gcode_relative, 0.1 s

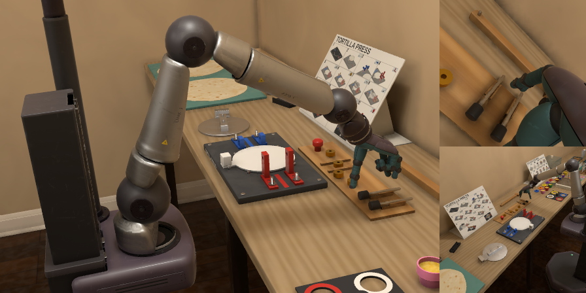R 602 -8 81, 0 0 -100, 99 17 0, 96, tips 15 -10 124, 23 100 126, 6 104 125, -10 40 66, -21 39 60. Base. Camera -15 -1067 682, 21 90 -39, 96 -26 -7

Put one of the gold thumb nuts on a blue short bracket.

G91 G1 X-3.1 Y19.9 Z0.7 A0.0 B0.1 C-2.9 S73.3
M100 (thumb) 0.0 1.4 0.6
M100 (middle) 0.0 -1.4 0.0
